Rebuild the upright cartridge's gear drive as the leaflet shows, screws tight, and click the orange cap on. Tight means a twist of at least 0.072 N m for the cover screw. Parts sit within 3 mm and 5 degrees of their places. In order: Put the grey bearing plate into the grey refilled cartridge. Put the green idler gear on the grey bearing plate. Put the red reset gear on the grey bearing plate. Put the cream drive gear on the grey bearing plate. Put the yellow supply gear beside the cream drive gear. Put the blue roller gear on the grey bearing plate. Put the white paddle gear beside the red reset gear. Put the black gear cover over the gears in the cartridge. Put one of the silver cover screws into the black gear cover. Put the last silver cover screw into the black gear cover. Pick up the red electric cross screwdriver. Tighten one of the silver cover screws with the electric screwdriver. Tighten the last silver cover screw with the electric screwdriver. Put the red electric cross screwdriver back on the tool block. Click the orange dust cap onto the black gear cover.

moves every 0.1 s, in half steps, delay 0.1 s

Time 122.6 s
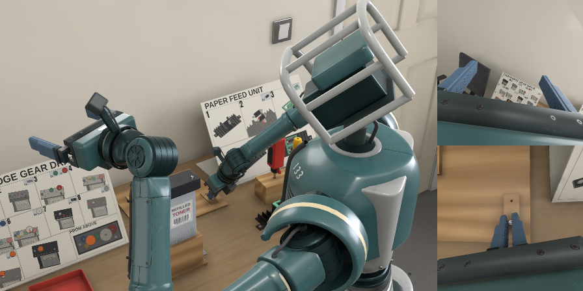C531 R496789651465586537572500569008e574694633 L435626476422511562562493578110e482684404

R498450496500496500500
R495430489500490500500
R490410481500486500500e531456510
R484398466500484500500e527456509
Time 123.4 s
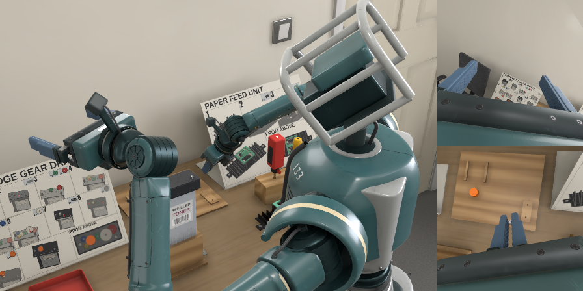C531 R490754639458586530559500581008e582680636 L435625476422511562562493578110e482684404

R464420422500482500500
R462426418500482500500
R461432414500480500500
R459436412500480500500
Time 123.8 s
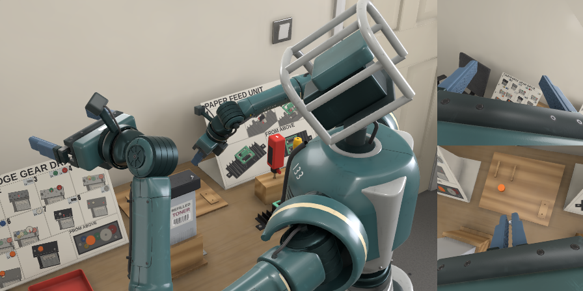C531 R483738623454586524547500588008e576677636 L435626476422511562562493578110e482684404

R457438409500480500500
R456444407500480500500e434478486
R456448405500482500500e429474482
R456452403500482500500e425478477
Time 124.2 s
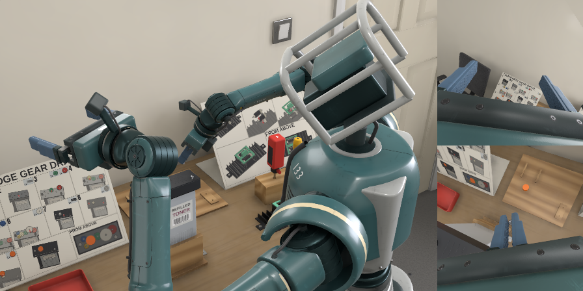C531 R474725603451586517534500594008e562672633 L435626476422511562562493578110e482684404

R456456401500480500500e424478471
R455464399500480500500e423478465
R455474399500482500500
R459492410498484500500
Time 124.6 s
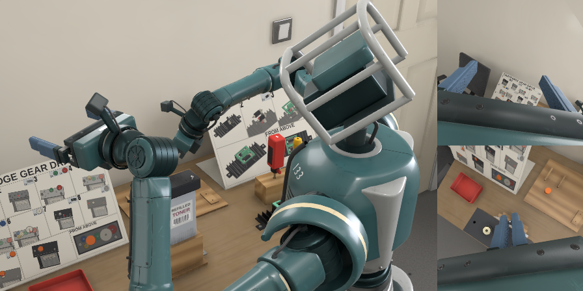C531 R466717585450586511522500598008e550669628 L435626476422511562562493578110e481685405

R467510427498486500500
R481518456500490500500
R492518481
hold
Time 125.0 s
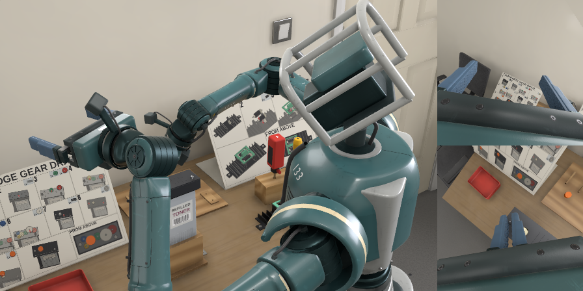C531 R459718570449586506512500599008e538669621 L435626476422511562562493578110e481685405

R500504498
hold
hold
R500502502
R500506502
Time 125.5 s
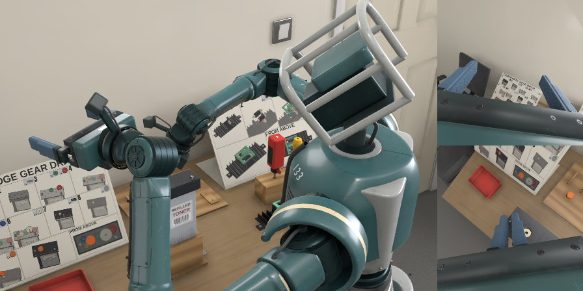C531 R459719569449586506512500599008e538670620 L435626476422511562562493578110e481685405

R500510502
R500510500
R500510500
R500512500
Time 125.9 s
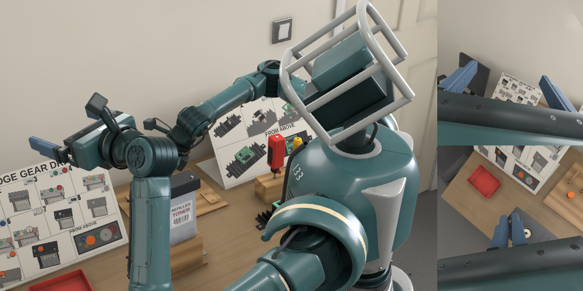C531 R459721569449586506512500599008e538671621 L435626476422511562562493578110e481685405

R500510500
R500506500
hold
hold
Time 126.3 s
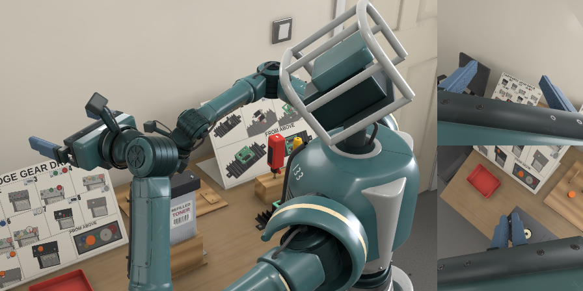C531 R459723569449586506512500599008e538671621 L435626476422511562562493578110e481685405

hold
R500500500500498500510
R500500500500498500507
hold
hold
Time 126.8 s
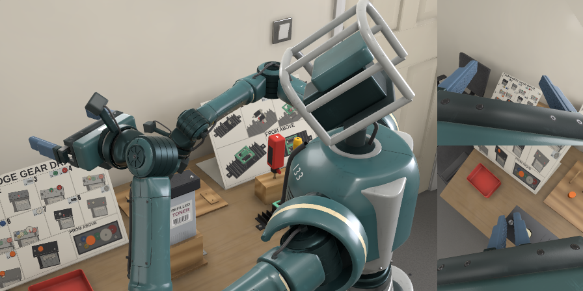C531 R458723569449586506511500599017e538672621 L435625476422511562562493578110e481685405

hold
hold
R504488503500502500500
R509474511500504500500
R528458531500510500500
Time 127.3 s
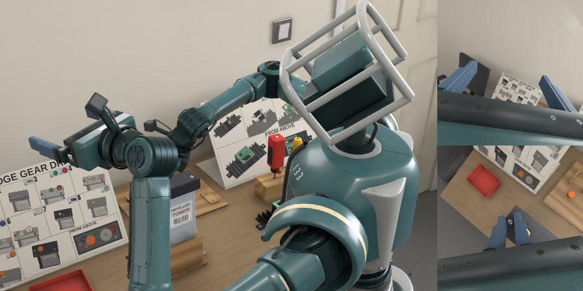C531 R459720570449586506512500599015e539670621 L435626476422511562562493578110e481685405

R547454553500516498504e550472530
R565460573498520498500
R575474584500522498508
R579486589500522498500
